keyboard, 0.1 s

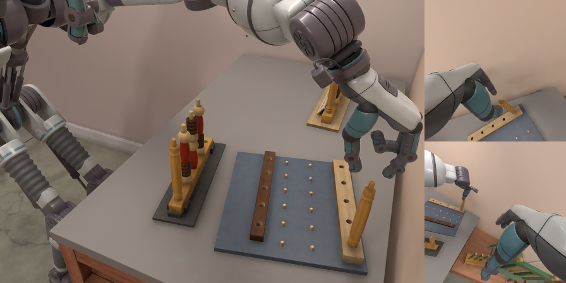R -195 115 422, 0 100 0, 89 0 -46, 119, tips 21 -14 152, 30 130 154, 6 130 155. L 273 393 493, -1 100 -1, -97 0 25, 18, tips 21 -31 153, 23 -85 155, 9 -54 93. Base. Camera 627, 0 57 82, 100 0 0

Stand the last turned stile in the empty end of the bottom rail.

L> d1 f11 x1
